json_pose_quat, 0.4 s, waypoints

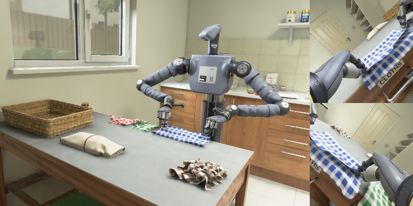R 478 -126 36, 48 14 -87, 83 24 50, 0, tips 16 42 125, 25 51 126, 7 52 126, -10 43 56, -22 42 51. L 479 140 37, 46 -20 -87, -79 36 -50, 0, tips 13 -44 124, 24 -47 125, 6 -51 126, -10 -43 56, -22 -42 51. Base. Camera 1706 513 463, -85 -49 -21, -51 86 4
{"right": {"position": [0.478, -0.126, 0.036], "rotation": [0.157, 0.581, 0.771, 0.206], "gripper": 0.000, "thumb": [0.016, 0.042, 0.125], "index": [0.025, 0.051, 0.126], "middle": [0.007, 0.052, 0.126], "ring": [-0.010, 0.043, 0.056], "little": [-0.022, 0.042, 0.051]}, "left": {"position": [0.479, 0.140, 0.037], "rotation": [0.141, -0.525, 0.811, -0.217], "gripper": 0.000, "thumb": [0.013, -0.044, 0.124], "index": [0.024, -0.047, 0.125], "middle": [0.006, -0.051, 0.126], "ring": [-0.010, -0.043, 0.056], "little": [-0.022, -0.042, 0.051]}, "base": [0.000, 0.000, 0.000]}

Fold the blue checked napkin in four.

{"right": {"position": [0.466, -0.125, 0.025], "rotation": [0.166, 0.578, 0.768, 0.221], "thumb": [0.020, 0.080, 0.103], "index": [0.017, 0.029, 0.115], "middle": [0.005, 0.032, 0.113], "little": [-0.021, 0.041, 0.051]}, "left": {"position": [0.465, 0.142, 0.025], "rotation": [0.151, -0.522, 0.807, -0.231], "thumb": [0.021, -0.080, 0.102], "index": [0.017, -0.029, 0.115], "middle": [0.004, -0.032, 0.114], "ring": [-0.011, -0.042, 0.056]}}
